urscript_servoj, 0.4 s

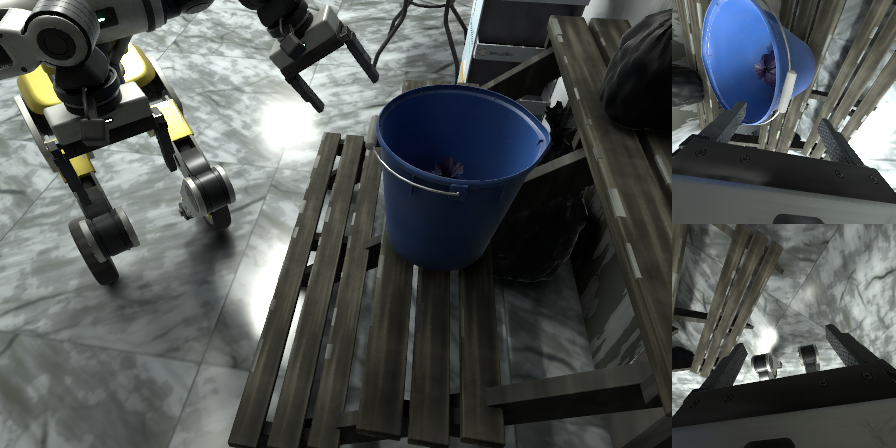R joints 108 21 -90 83 -74 99 -116, 463 -62 512, 0 0 -100, 0 -100 0, 110. L joints 127 48 -114 110 80 -98 11, 475 300 527, 35 47 -81, -57 -58 -58, 100. Torso joints 41. Camera 1030 -109 942, -56 39 -73, 58 82 0
servoj([1.8818, 0.3604, -1.5623, 1.4568, -1.2925, 1.7205, -2.0219]) # right
rq_move(0) # right
servoj([2.2172, 0.8350, -1.9948, 1.9134, 1.3993, -1.7101, 0.1972]) # left
rq_move(22) # left
set_torso([0.041])

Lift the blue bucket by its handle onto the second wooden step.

servoj([2.2390, 0.8173, -1.9673, 1.9112, 1.4439, -1.7490, 0.1968]) # left
